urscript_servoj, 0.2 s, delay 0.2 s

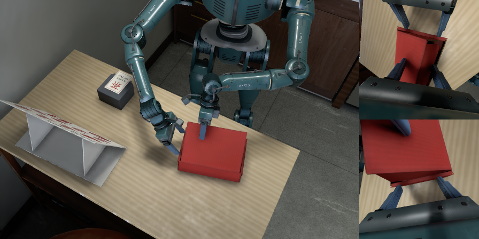R joints 70 28 -87 60 107 -62 -69, 567 -111 82, -1 50 -87, 100 3 0, 90. L joints 72 8 -84 79 55 -83 -17, 531 -23 140, 32 -1 -95, -95 -2 -32, 64. Torso joints 460. Base. Camera 1303 65 1314, -56 -13 -82, -25 97 1
servoj([1.2218, 0.4843, -1.5176, 1.0407, 1.8607, -1.0879, -1.2111]) # right
rq_move(46) # right
servoj([1.2627, 0.1446, -1.4687, 1.3843, 0.9536, -1.4529, -0.3045]) # left
rq_move(107) # left
set_torso([0.460])
set_base([0.000, 0.000, 0.0000])

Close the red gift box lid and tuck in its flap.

servoj([1.2181, 0.4829, -1.5230, 1.0418, 1.8515, -1.0768, -1.2069]) # right
servoj([1.2179, 0.1370, -1.4900, 1.3364, 0.9189, -1.3929, -0.3183]) # left
rq_move(108) # left
